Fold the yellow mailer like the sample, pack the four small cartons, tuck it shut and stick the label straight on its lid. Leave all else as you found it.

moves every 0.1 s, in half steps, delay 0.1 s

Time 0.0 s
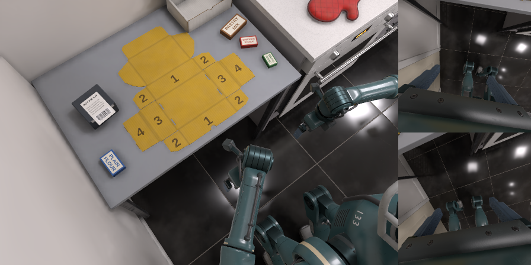C570 R590752349500600500586500552110e661713369 L529733301500600500586500551110e513679228

hold
R500496500 L500496500
R500488500e500488500 L500486500e500488500
R500474500e500474500 L500474500e500472500
R500462500e500462500 L500462500e500460500
R500454500e500456500 L500454500e500456500
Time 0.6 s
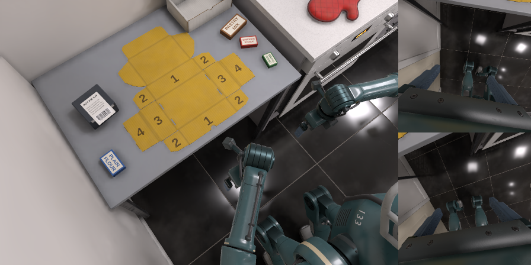C570 R590748349500600500586500552110e661711369 L529729301500600500586500551110e513676228

R500444500e498450499 L500444500e503454500
R500452500e500454500 L500452500e503456500
R500460500e500460500 L500460500e500460500
R500462500e500462500 L500462500e500460500
R500460500e500460500 L500460500e500460500
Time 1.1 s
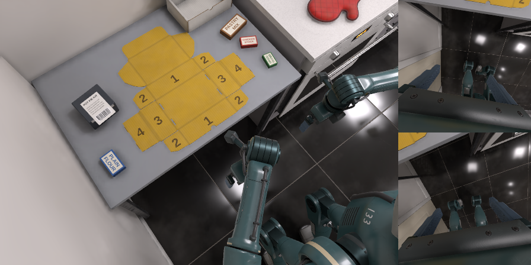C570 R590735349500600500586500552110e660699369 L529716301500600500586500551110e514665228

R501462498e500460500 L500462500e500460500
R500462500e500460500 L500462500e500460500
R500460500e500460500 L500462500e500460500
R500460500e500460500 L500462500e500460500
R500460500e500460500 L500460500e500460500
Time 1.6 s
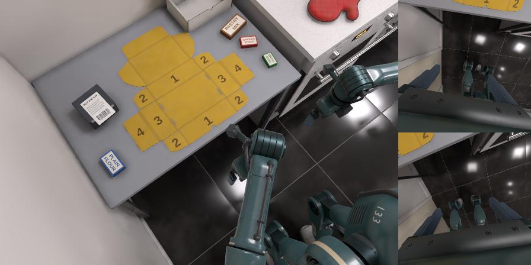C570 R590724349500600500586500552110e661688369 L529705301500600500586500551110e514654228

R500462500e500460500 L500460500e499462502
R500460500e500460500 L500460500e500462500
R500464500e500462500 L500464500e500462500
R500470500e500466500 L500470500e497464500
R500480500e500474503 L500480500e497470500
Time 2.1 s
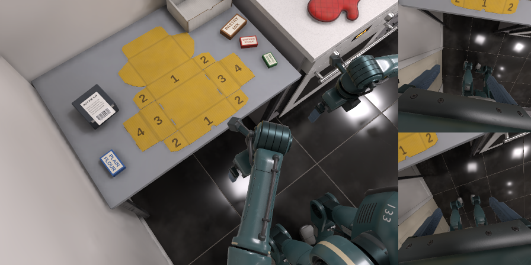C570 R590713349500600500586500552110e661677369 L529694301500600500586500551110e514643228

hold
hold
hold
hold
hold
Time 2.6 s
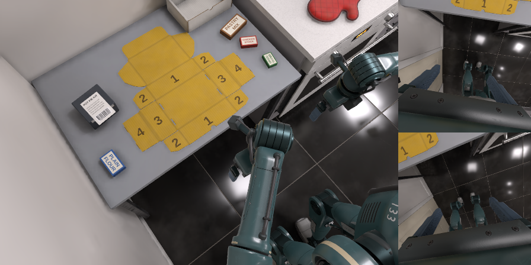C570 R590712349500600500586500552110e661674369 L529693301500600500586500551110e513639228

hold
L497498498
L489498495503498500500
L479500492506494499500
L469500485506490499500
L458502480506488499500e495516462
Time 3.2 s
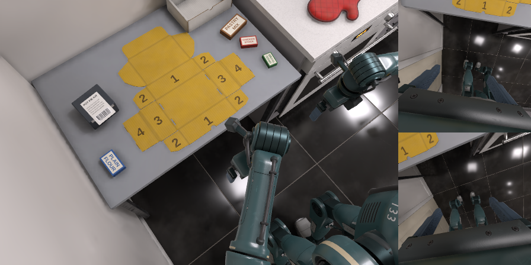C570 R590712349500600500586500552110e661674369 L526693300500600502585499553110e513641225

L451504475510488497500e494522454
L448508470511486495500e491534447
L444514465511486495500e491544444
L444522465512486494500e489554443
L448530465514486490500e488564445
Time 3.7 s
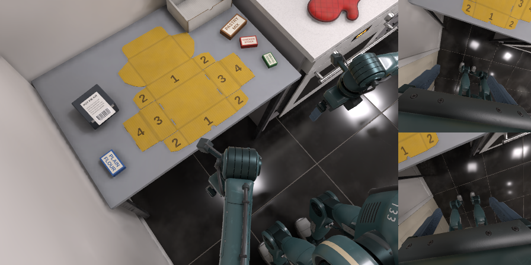C570 R590712349500600500586500552110e661674369 L513695293503599511578491562110e510649212

L453540466514488488500e487576449
L460552474514492488500e487586456
L472562485515494486500e487596466
L485568497514498483500e488600479
L498574513513502482500e487604498
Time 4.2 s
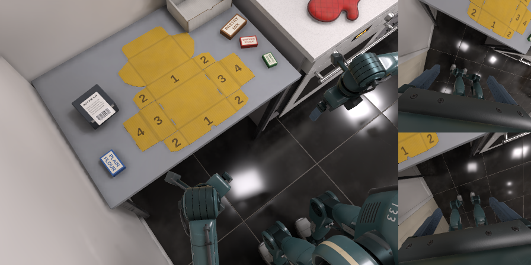C570 R590712349500600500586500552110e661674369 L502707286513596525569473567110e507671200

Re500500500 L509576529512506484500e487606515
L520578541512510484500e489606529
L534574559510514485500e488604551
L543574568505514486500e490596569
L546568577500514490500e492582583
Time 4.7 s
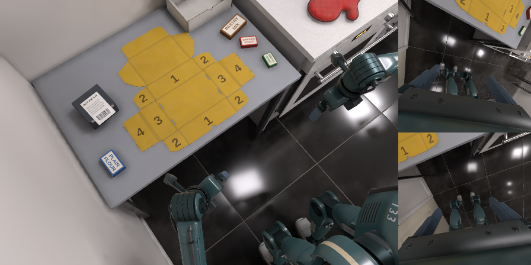C570 R590712349500600500586500552110e661674369 L506727294530589534568455558110e503700205

L546566580492512494500e496568595
L546562580486510500500e498552602
L547554578485510504500e501536604
L550544575483512510500e505522607
L550534571484514516500e509510605
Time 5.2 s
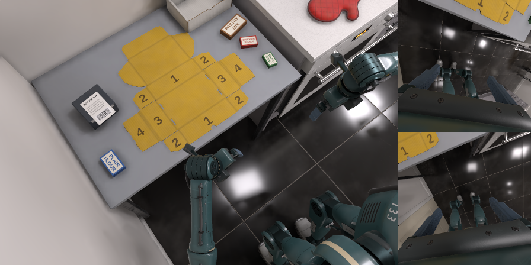C570 R590712349500600500586500552110e661674369 L518744316537590523573456553110e502717231

L547524565486514519500e512498600
L543516560486512522500e514490594
L536510556488512523500e517484586
L529504548490512525500e518480577
L525500540493510524500e516476563
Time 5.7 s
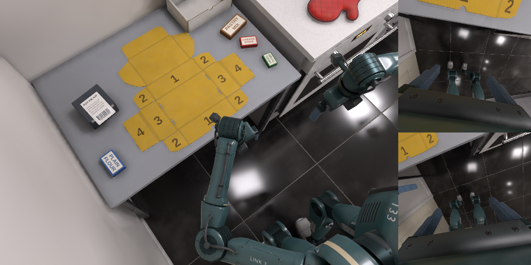C570 R590712349500600500586500552110e661674369 L530750333522597506585478548110e506716258

L520498534496508522500e514478552
L515496528497506518500e514482542
L510494520498504516500e512486531
L508496513499502512500e509488521
L504498508
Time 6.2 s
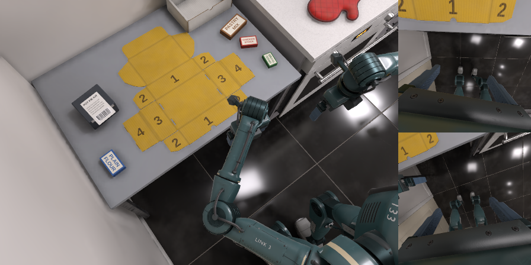C570 R590712349500600500586500552110e661674369 L535750342503600500590498543110e510711272

hold
L500500500500500500500
hold
hold
B501500500
B507500503
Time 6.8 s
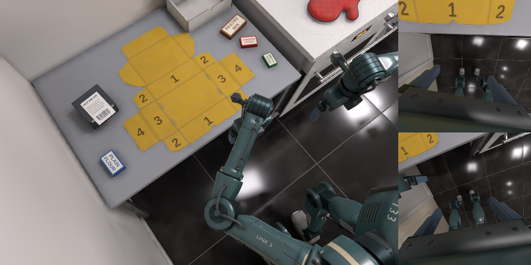C570 R590712349500600500586500552110e661673369 L536749343500600500591500542110e511710274

B517501507
B529502511
B541503515
B550504519
B557505522
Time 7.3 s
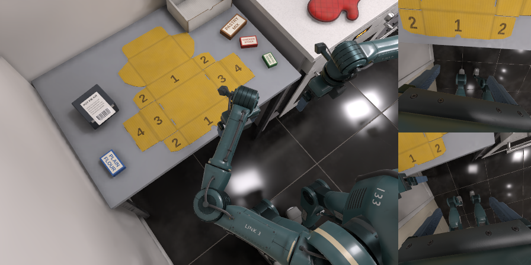C570 R579712359500600500584500555110e651673380 L524749351500600500589500546110e503710279

B562506523
B565506524
B565506525
B564505525
B560505523
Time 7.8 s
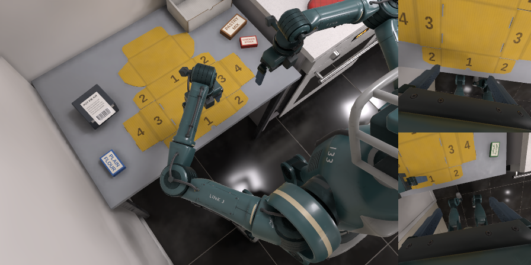C570 R548712382500600500578500562110e619673408 L495749368500600500584500554110e481710295

B554505521
B547504518
B538503515
B527502511
L501498498 B515501506
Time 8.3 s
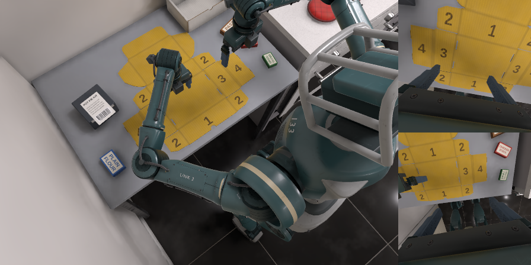C570 R524712397500600500574500568110e591673429 L472749380500600500580500559110e462710306

hold
hold
hold
hold
hold
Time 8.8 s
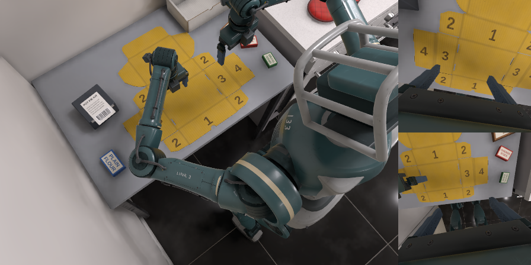C570 R522712398500600500573500568110e587673432 L470749380500600500580500560110e459710307

hold
hold
R495538528500502500483 L503538512500500500493
R488576555500504500466 L507574525500500500485
R485592568500504500500 L509592531
R485590568500504500461 L508588530500500500482
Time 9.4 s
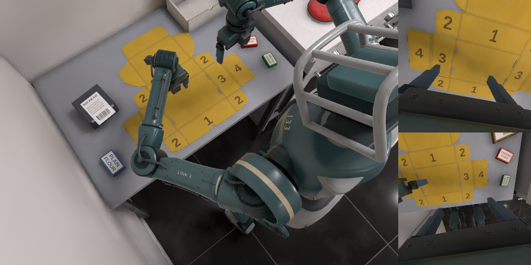C570 R521720403500600500574500567097e588678433 L470757383500600500580500560110e461713309

R487590567500504500500 L506582522
R487590567502504501461 L502574514
R486588564502504501500 L500562507
R486588564500504500462 L500548503
R485588566500504500500 L500534500
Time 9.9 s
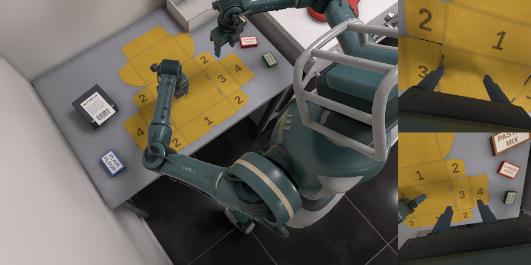C570 R516744421500600500577500564052e591690434 L472778388501600500580500560092e467721313

R485588566502504501465 L501522498
R484590567502504501500 L501524498
R483592564500504500474
R487588549500504500500
R489582532
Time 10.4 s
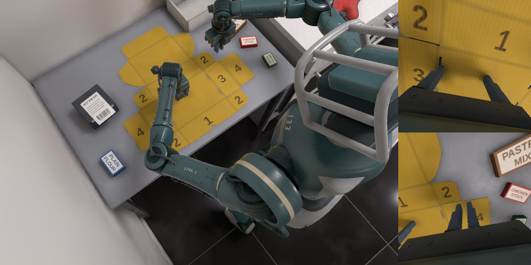C570 R513768439500600500579500561007e586701431 L472780388500600501580500560092e467722313

R492564514
R495542504
R494520501
hold
hold
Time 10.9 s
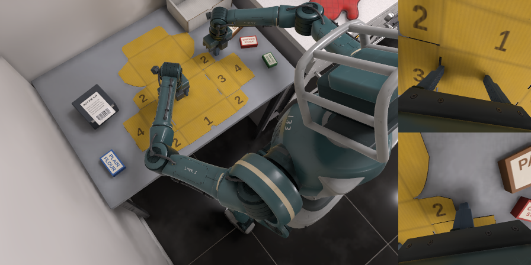C570 R511781443500600500580500560000e582707428 L472780388500600501580500560092e467722313

R491508496 L501530496
R484506491 L499534494
R477504484
R477502484
R485502490
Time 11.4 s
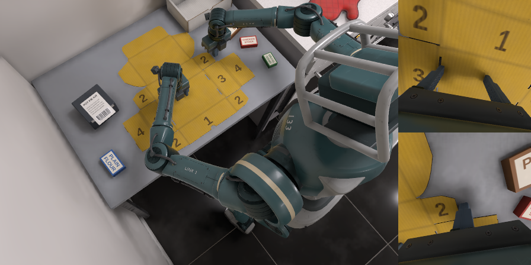C570 R510781441500600500580500560000e580707427 L472780388500600501580500560092e467722313

hold
hold
R487484493 L499534492
R484466491 L500536490
R474448484
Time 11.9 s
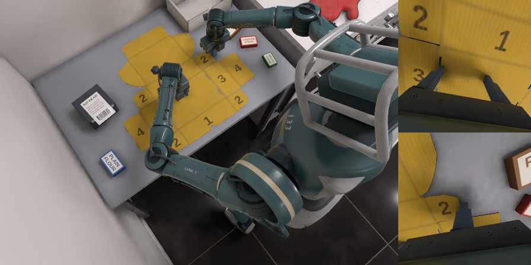C570 R509779440501600501580499560000e579707427 L472780388500600501580499560092e467723313

R466442478
R456450469
R446466462498500503500
R435484453492500511500
R429502449483500520500
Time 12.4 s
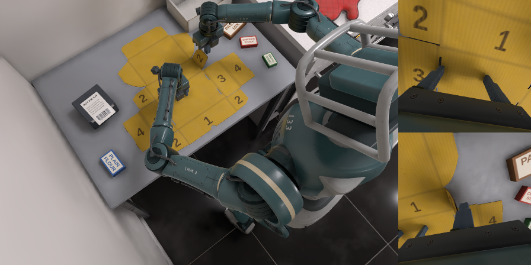C570 R500767434499600500580501560000e575701426 L471780388500600501580500560091e467723313

R431512453479500526500
R434526455479500529500
R444546462478500531500
R455556470478500531500
R473550483484500523500
